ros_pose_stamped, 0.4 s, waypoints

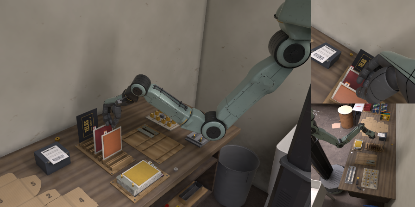R 550 463 207, 2 14 -99, 98 20 5, 7, tips 19 43 148, 31 69 150, 8 69 150, -13 48 80. Base. Camera -426 928 899, 71 -51 -48, -57 -82 3
pose: {position: {x: 0.5496, y: 0.4625, z: 0.2067}, orientation: {x: -0.628, y: -0.775, z: -0.062, w: 0.036}}
gripper: {position: 0.0072}
thumb: {thumb_x: 0.0191, thumb_y: 0.0428, thumb_z: 0.1485}
index: {index_x: 0.0308, index_y: 0.0691, index_z: 0.1496}
middle: {middle_x: 0.0081, middle_y: 0.0692, middle_z: 0.1496}
ring: {ring_x: -0.0133, ring_y: 0.0484, ring_z: 0.0797}
base: {forward: 0.0000, left: 0.0000, turn_left: 0.000}

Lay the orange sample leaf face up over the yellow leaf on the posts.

pose: {position: {x: 0.5497, y: 0.4630, z: 0.1606}, orientation: {x: -0.628, y: -0.775, z: -0.066, w: 0.037}}
gripper: {position: 0.0078}
thumb: {thumb_x: 0.0191, thumb_y: 0.0427, thumb_z: 0.1487}
index: {index_x: 0.0309, index_y: 0.0692, index_z: 0.1496}
middle: {middle_x: 0.0083, middle_y: 0.0698, middle_z: 0.1503}
ring: {ring_x: -0.0133, ring_y: 0.0486, ring_z: 0.0803}
